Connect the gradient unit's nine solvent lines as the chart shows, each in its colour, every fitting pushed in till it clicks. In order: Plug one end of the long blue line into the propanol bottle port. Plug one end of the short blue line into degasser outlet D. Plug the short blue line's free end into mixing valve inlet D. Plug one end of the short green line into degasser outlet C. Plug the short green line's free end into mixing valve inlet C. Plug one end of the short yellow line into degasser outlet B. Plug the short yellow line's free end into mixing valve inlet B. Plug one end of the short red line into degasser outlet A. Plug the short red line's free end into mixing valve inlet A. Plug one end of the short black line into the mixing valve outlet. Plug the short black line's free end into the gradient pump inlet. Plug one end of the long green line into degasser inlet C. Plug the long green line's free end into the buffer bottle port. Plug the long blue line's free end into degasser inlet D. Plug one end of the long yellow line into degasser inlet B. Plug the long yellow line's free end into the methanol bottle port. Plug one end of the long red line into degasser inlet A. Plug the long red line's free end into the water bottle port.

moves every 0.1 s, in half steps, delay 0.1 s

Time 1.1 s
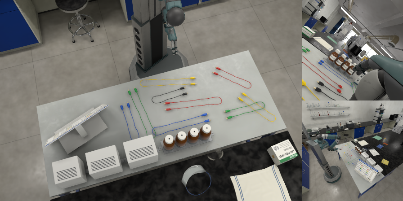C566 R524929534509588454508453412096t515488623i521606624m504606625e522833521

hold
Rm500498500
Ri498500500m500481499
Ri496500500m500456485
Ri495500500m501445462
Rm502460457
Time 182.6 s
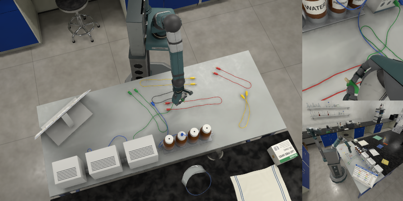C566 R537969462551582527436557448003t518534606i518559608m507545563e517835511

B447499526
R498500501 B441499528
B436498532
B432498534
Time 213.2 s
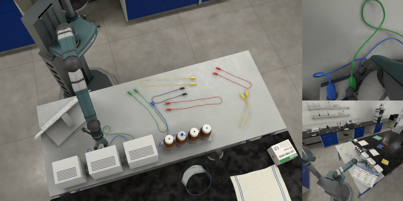C566 R405974373474554420561574529011t518528607i517566608m506544574e381871472

R507486519500498500500
R513474538503498499500
R516472542512514493500
R517476533519534486500t501500500
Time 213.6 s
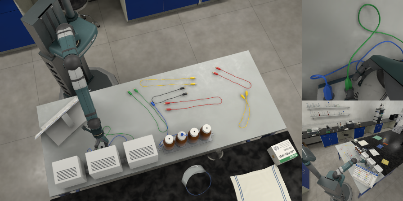C566 R407971377475554420561573530014t516527607i517567608m506544574e382866474

R517480528527548482500
R519478529528554483500
R519478532527556484500
R521480530526558486500
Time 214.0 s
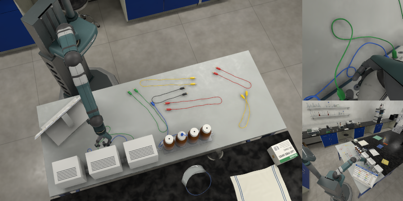C566 R410967385458571444578560517014t517527607i517567608m506544574e384863477

R521484530527560489500
R522486532526560491500
R522486532524560492500
R521488530525562495500
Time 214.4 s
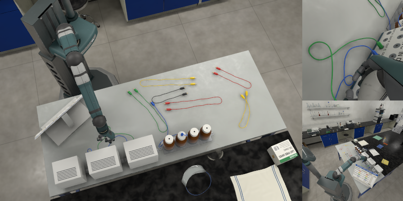C566 R414963393448582478585552492014t517527607i517567608m506544574e386866476

R518490531524562497500
R518492531522562500500
R519494532521562502500
R521494530519562503500
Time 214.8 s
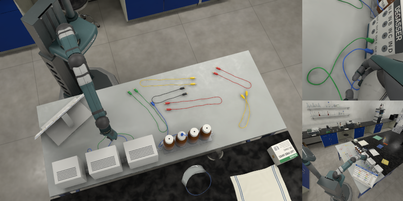C566 R417962400447584511578553467014t517527607i517567608m506544574e388869476

R519496532518562505500
R518494531519562508500
R515496532517562511500
R515498532514558512500
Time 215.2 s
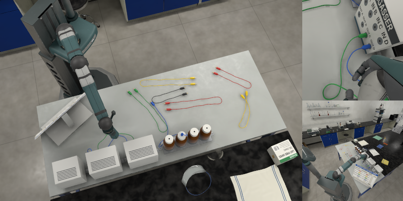C566 R422960408457578545556562445014t517527607i517567608m506544574e390874475

R514498529512552511500
R513498523509544511500
R507500514507526507500
hold
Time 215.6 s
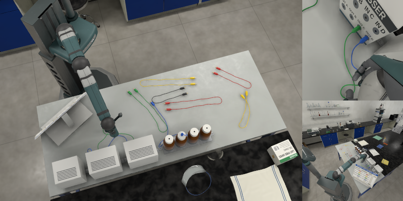C566 R426960415473570566525571434014t517527607i517567608m506544574e392877475

hold
R500500500500500500500
hold
B499500500
B491500500
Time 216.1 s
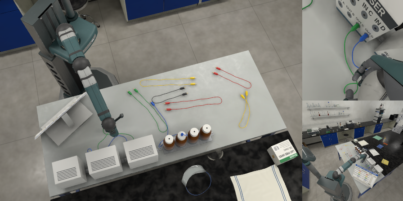C566 R426960416474569567523572435014t517527607i517567608m506544574e392877475

B476500500
B460500499
B450500499
B447500499
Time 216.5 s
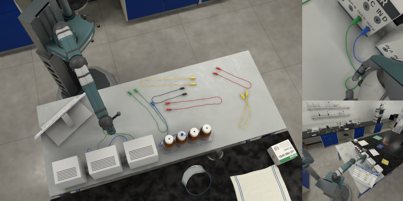C566 R416960422474569567523572435014t517527607i517567608m506544574e380877482

R501500498 B450500499
B461500499
B477500500
B493500502
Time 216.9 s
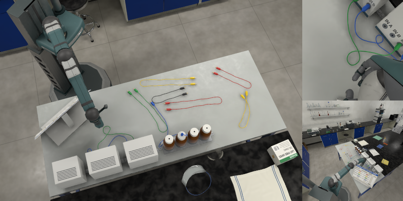C566 R400959432474570567523572434014t517527607i517567608m506544574e365877491

B500500510
B501500521
R501498503 B500500533
B500500542
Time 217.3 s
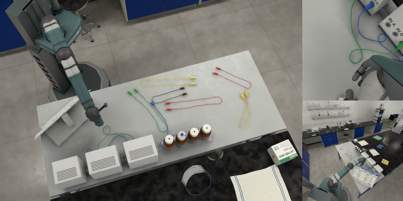C566 R403960434472569567525572435014t517527607i517567608m506544574e368877492

B500500552
R502500501 B500500560
B500500567
R501500501 B500500573
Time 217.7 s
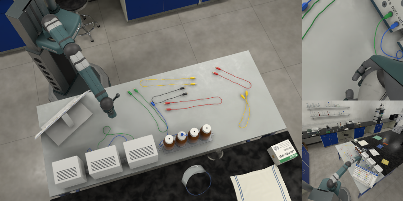C566 R425959450461569561535572440014t517527607i517567608m506544574e382877503

R501500501 B500500578
R501500502 B501500581
B501500583
B500500583
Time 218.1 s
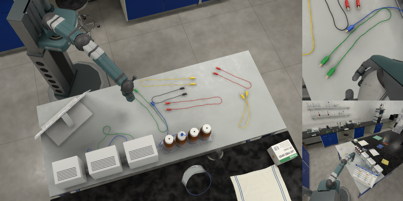C566 R447960474450569552546572448014t517527607i517567608m506544574e393877516

B500500582
B500500580
B500500576
B500500571
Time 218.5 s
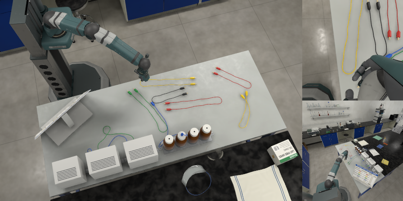C566 R469960512438569537558572462014t517527607i517567608m506544574e406877540

B500500564
B500500556
R500500498 B500500547
B500500538
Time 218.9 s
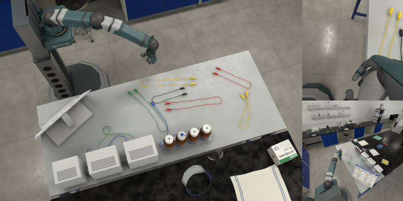C566 R476960538433569527564572472014t517527607i517567608m506544574e410877553

B500500527
R500500496 B500500516
B501500506
R500500496 B504500499
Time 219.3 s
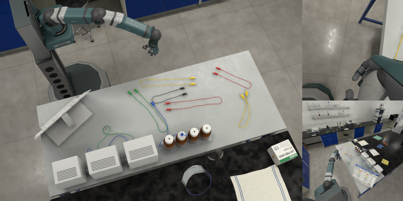C566 R479960551431569521566572478014t517527607i517567608m506544574e411877561

B508500496
B513500493
B519500491
B525500488
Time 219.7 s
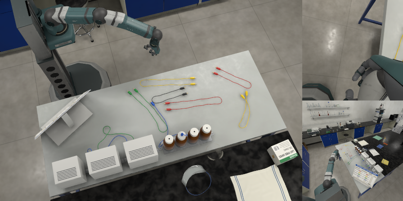C566 R481959551431569521566572477014t517527607i517567608m506544574e414877561

B530500487
B534500485
B539499482
B544499479
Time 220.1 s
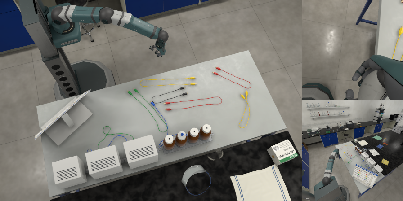C566 R493960548432569524565572475014t517527607i517567608m506544574e428877561

B549499479
R500502500 B552499478
B556499475
R500500498 B560499473
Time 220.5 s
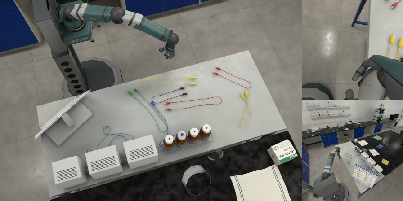C566 R508960544434569528563572471014t517527607i517567608m506544574e442877561

B564498472
B566498470
B569498470
B571498469
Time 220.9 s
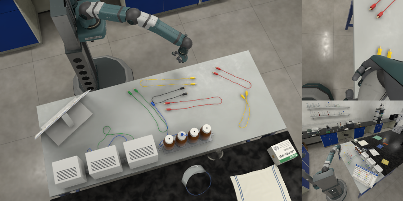C566 R533960535437569534560572465014t517527607i517567608m506544574e472877557

B573498467
B575498467
B577498466
B578497465
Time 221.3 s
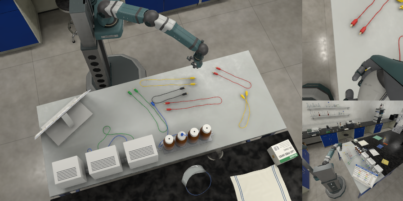C566 R558960524440569540556572460014t517527607i517567608m506544574e500877552

B578497465
B578497466
B578498467
B577497467
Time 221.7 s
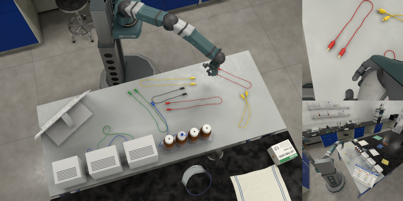C566 R580960511444569545552572455014t517527607i517567608m506544574e521877545

B576497466
B575497467
B573498470
B572498470
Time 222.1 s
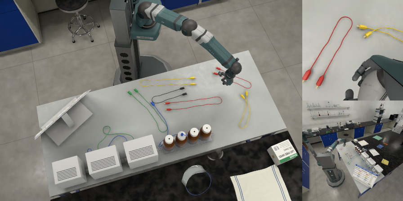C566 R603960494449569551548572450014t517527607i517567608m506544574e548877534

B569498470
B566498470
B562498472
B559498474
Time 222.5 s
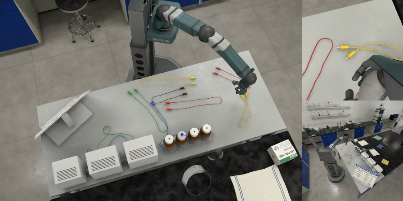C566 R625960476454569556542572445014t517527607i517567608m506544574e576877520

B556498476
B552499478
B548499480
B544499481
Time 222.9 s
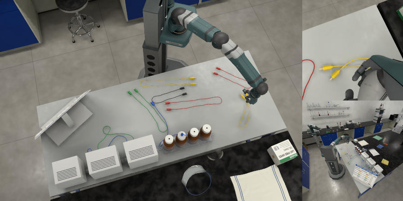C566 R637960463458569558539572443014t517527607i517567608m506544574e589877511

B539499483
R500498500 B534499486
B529499488
B524499490
